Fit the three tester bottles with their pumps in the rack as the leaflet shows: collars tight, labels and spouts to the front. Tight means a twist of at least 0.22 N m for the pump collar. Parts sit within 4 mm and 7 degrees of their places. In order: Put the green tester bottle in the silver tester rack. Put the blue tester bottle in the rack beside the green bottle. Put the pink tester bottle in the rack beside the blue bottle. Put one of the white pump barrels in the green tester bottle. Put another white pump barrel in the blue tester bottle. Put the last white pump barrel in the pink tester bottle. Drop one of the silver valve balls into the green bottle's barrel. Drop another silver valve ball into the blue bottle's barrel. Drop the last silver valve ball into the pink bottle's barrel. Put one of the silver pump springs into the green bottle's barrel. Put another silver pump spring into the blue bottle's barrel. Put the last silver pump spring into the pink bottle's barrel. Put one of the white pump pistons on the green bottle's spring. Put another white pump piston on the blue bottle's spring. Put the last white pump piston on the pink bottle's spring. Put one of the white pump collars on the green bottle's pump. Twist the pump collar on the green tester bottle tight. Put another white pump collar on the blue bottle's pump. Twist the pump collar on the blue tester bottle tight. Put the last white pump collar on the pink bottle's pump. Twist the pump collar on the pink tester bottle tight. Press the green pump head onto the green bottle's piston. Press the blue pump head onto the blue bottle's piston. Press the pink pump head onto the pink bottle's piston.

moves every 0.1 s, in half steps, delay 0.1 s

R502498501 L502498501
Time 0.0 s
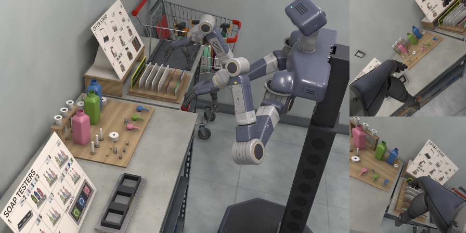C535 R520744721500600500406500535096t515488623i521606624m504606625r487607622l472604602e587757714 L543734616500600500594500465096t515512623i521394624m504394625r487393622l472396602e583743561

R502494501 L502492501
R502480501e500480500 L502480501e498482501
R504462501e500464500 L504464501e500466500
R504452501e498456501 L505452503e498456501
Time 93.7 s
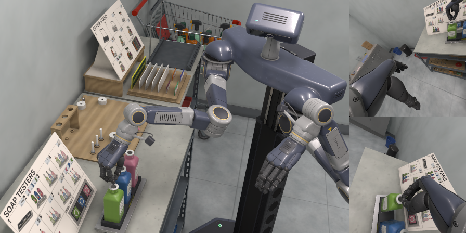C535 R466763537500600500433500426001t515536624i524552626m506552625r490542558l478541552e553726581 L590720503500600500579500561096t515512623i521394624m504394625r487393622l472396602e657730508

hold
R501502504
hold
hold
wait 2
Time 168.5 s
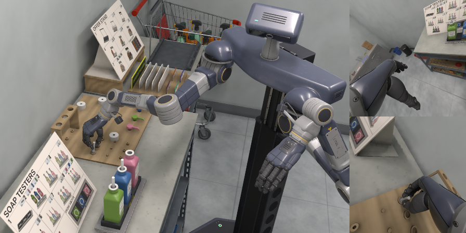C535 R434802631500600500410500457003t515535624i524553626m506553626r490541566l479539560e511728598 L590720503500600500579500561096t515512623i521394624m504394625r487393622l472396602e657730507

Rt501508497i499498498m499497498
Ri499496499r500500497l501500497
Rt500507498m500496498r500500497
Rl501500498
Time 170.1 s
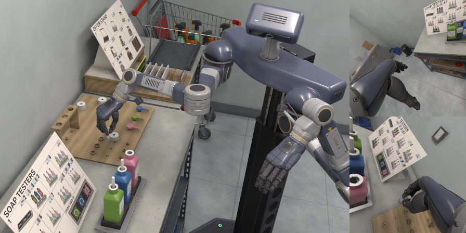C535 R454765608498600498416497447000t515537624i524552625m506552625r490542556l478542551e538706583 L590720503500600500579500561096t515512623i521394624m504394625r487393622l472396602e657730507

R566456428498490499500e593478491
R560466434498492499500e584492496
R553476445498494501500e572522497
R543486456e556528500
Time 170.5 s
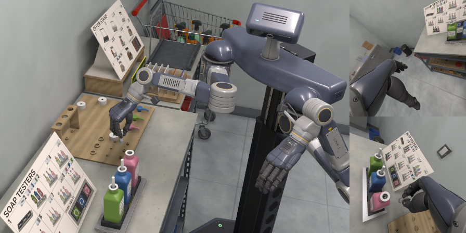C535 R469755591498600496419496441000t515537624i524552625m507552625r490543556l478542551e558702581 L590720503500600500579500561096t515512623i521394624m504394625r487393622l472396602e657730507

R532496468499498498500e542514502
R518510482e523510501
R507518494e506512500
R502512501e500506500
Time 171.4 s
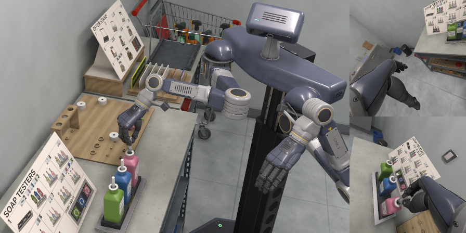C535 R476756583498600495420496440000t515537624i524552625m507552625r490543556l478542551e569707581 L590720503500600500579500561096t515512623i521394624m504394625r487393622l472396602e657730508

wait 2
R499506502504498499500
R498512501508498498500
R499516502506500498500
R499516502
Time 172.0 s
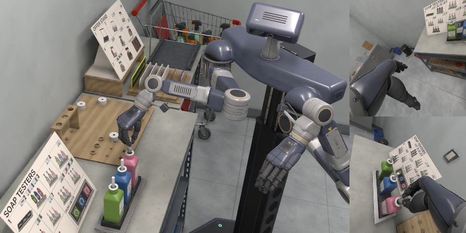C535 R476758583499600498421498439000t515537624i524552625m507552625r490543556l478542551e568708581 L590720503500600500579500561096t515512623i521394624m504394625r487393622l472396602e657730508

R499516504
R499514504
R501514504
R501514504e498502501
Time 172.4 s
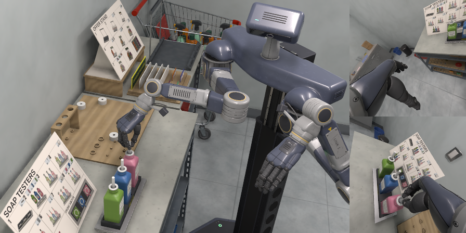C535 R476761583500600499421499439000t515537624i524552625m507552625r490543556l478542551e568710581 L590720503500600500579500561096t515512623i521394624m504394625r487393622l472396602e657730508

hold
R501500502
hold
hold
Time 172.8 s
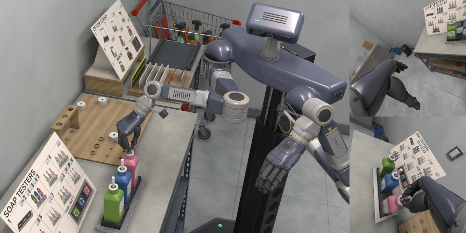C535 R476763583500600499421499439000t515537624i524552625m507552625r490543556l478542551e568711581 L590720503500600500579500561096t515512623i521394624m504394625r487393622l472396602e657730507

R501500502500498500500t500506498i499497499
R499500502500496500500t500502500i500499500m500499500
Rt500499500i500501500m500501500
R501498504t500498500i500502500m500502500
Rt500497500i500503500m500503500
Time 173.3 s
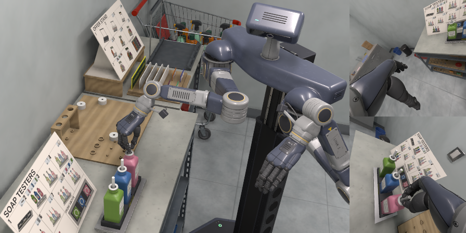C535 R476763583500600499422499438002t516536625i524553626m507552626r490543556l478542551e567711581 L590720503500600500579500561096t515512623i521394624m504394625r487393622l472396602e657730507

Rt500496500i500504500m500505500
Rt500490500i500513500m500514500r500500503l501498502
Rt500493500i500511500r500499504l501497503
Rt500496500m500508500r500498507l500498505
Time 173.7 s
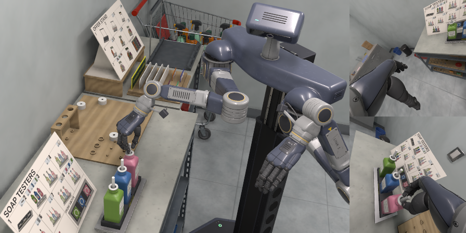C535 R476763583500600499422499438014t515531624i524559626m507559626r490543557l478541552e568711581 L590720503500600500579500561096t515512623i521394624m504394625r487393622l472396602e657730507

Rr500499504
R499500504r500501503l500500503
Rr500500502
Rl501500502
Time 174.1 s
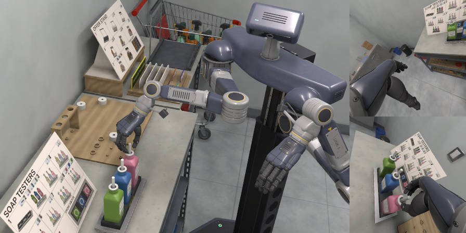C535 R476763583500600499422499438026t515526624i524567626m507567626r490541563l478539557e567711581 L590720503500600500579500561096t515512623i521394624m504394625r487393622l472396602e657730507

Rr500500502
Rr500500502l500500502
Rr500499501
R501484504t500492500i500508500m500508500r500499501l500500501
R501456504t500486500i500514500m500514500
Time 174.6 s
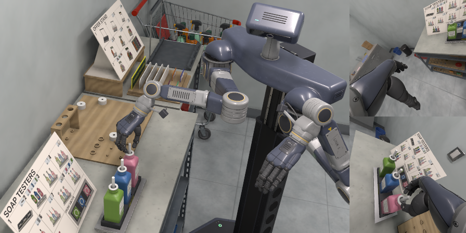C535 R476763583500600499422499438026t515526624i524567626m507568626r490541566l478539559e567711581 L590720503500600500579500561096t515512623i521394624m504394625r487393622l472396602e657730507

R498446509
R493454519500502500500e488472501
R479472542500506500500e469474501
R463490571500510500500e443486498
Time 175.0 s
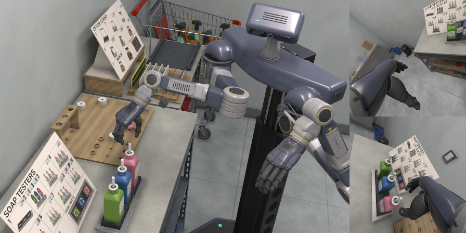C535 R475753586499600499421499439053t515513624i524581626m507581626r490540566l479539560e566706581 L590720503500600500579500561096t515512623i521394624m504394625r487393622l472396602e657730507

R449504596500516500500e422498498
R444516606499520498500e407500504
R443524611500522500500e403502512
R443526611500524500500e406506515
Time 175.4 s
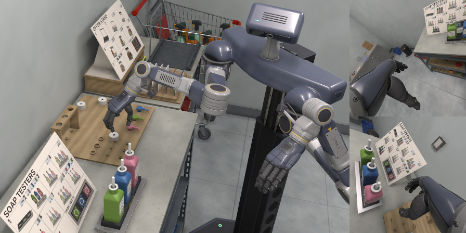C535 R463755606500600499414500449054t515512624i524581626m507581626r490540566l479539560e550704581 L590721503500600500579500561096t515512623i521394624m504394625r487393622l472396602e657730507

R445526610500528500500e408516521
R445528610500530500500e408520529
R443532611501530502500e411518537
R442534609501530502500e418522539
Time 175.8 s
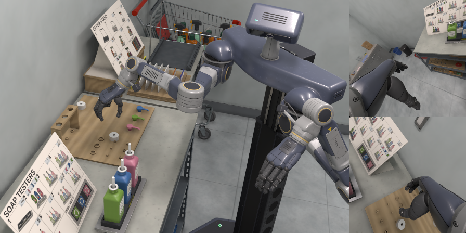C535 R450761631500600499405500469054t515512624i524581626m507581626r490540566l479539560e529706586 L590720503500600500579500561096t515512623i521394624m504394625r487393622l472396602e657730508

R444534608500532500500e420528547
R444534608500534500500e425528551
R444536608501534502500e431528556
R444534608501532502500e436524559
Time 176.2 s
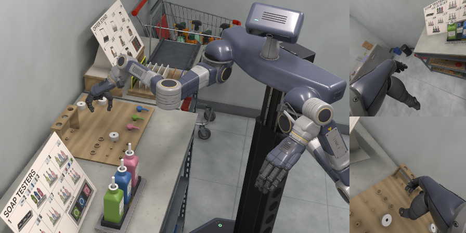C535 R438769654500600499400500493054t515512624i524581626m507581626r490540566l479539560e510711597 L590720503500600500579500561096t515512623i521394624m504394625r487393622l472396602e657730508

R446536606500532500500e440526566
R446538606502532501500e447528568
R444538606502530501500e451532575
R444538606501528502500e452530585
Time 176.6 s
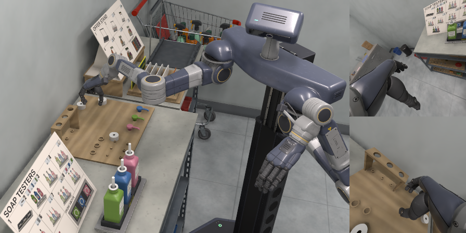C535 R425778678500600500402500518054t515512624i524581626m507581626r490540566l479539560e496717612 L590720503500600500579500561096t515512623i521394624m504394625r487393622l472396602e657730508

R446540606501528502500e461530587
R447542603501526502500e467534593
R449540596501520502500e474530597
R455538586502516501500e482528595
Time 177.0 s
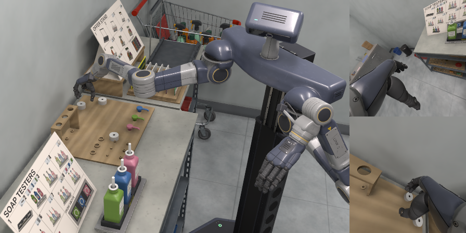C535 R413787701500600499407501537054t515512624i524581626m507581626r490540566l479539560e486723633 L590720503500600500579500561096t515512623i521394624m504394625r487393622l472396602e657730508

R460532570502514501500
R470530553501510502500
R481526533
R491526513
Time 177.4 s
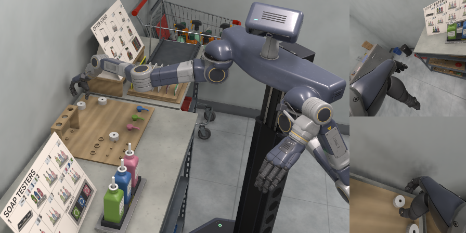C535 R405795716501600499411501545054t515512624i524581626m507581626r490540566l479539560e484729653 L589720504500600500579500561096t515512623i521394624m504394625r487393622l472396602e657730508

R497518503
R500508500
hold
hold
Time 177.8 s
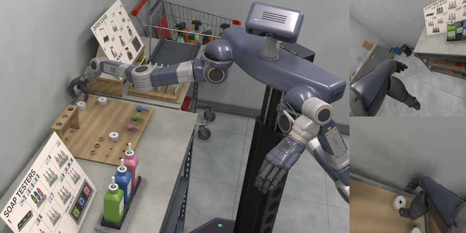C535 R404798717500600500411500545054t515512624i524581626m507581626r490540566l479539560e485732657 L589720503500600500579500561096t515512623i521394624m504394625r487393622l472396602e657730508

R502496499500502500500
hold
R502498499
hold
hold
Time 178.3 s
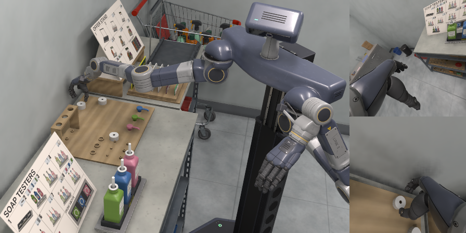C535 R404798717500600500411500546054t515512624i524581626m507581626r490540566l479539560e485732657 L589720503500600500579500561096t515512623i521394624m504394625r487393622l472396602e657730508

hold
hold
hold
R504498499
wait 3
R506522500t500506500i500495500m500494500
